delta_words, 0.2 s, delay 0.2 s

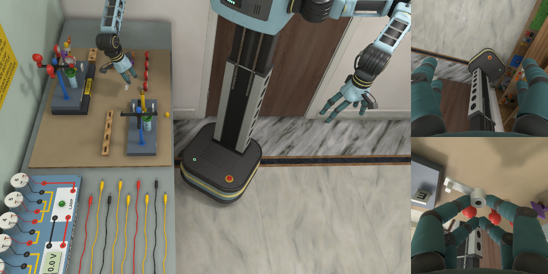R -235 1042 1109, 29 94 17, -51 0 86, 15, tips 18 -17 130, 19 15 131, -19 4 131, -19 -7 131. L 530 815 765, 0 100 0, -95 0 -33, 112, tips 19 66 131, 19 -66 131, -19 -66 131, -19 66 131. Base. Camera 1139, 7 79 61, 100 -8 0

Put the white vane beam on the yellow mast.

R right 43 up 83 near 67 ccw 8 close 15t500511496i500484493m500482491r500517491 L right 0 tipaway 0 B500500500
